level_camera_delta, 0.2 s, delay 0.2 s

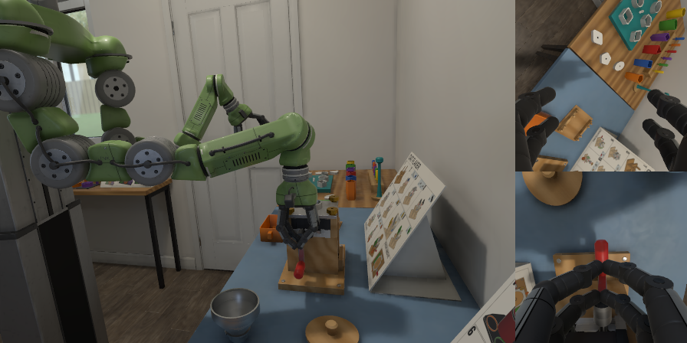R 73 327 702, 0 100 0, -96 0 27, 0, tips 18 -4 146, 18 8 146, -18 5 146, -18 -8 146. L -15 137 1269, 52 81 27, 72 -59 37, 98, tips 19 57 147, 18 -57 147, -18 -57 147, -18 57 147. Base. Camera 466, -2 21 98, 100 8 0

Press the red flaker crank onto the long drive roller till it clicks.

R503500512500500500500t500503499i500496498m500495498r500505498 L500500500500500500501t500500500i500500500m500500500r500500500
